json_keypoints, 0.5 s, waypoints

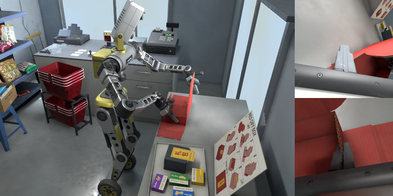R 483 -142 895, 71 1 -71, 2 -100 0, 2. L 565 192 944, 46 -74 -50, -49 -68 55, 0. Base. Camera 683 -1457 1801, -25 83 -49, 96 30 1
{"right": {"points": [398.0, -143.8, 980.0, 482.7, -131.2, 895.1, 483.0, -153.6, 895.1]}, "left": {"points": [509.4, 280.8, 1003.8, 559.8, 185.7, 949.9, 569.6, 199.2, 938.8]}, "base": [0.0, 0.0, 0.000]}

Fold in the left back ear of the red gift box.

{"right": {"points": [398.7, -143.8, 979.2, 483.3, -132.7, 894.3, 483.6, -152.6, 894.3]}, "left": {"points": [516.6, 245.2, 969.5, 565.3, 148.4, 916.9, 575.2, 161.6, 905.6]}}
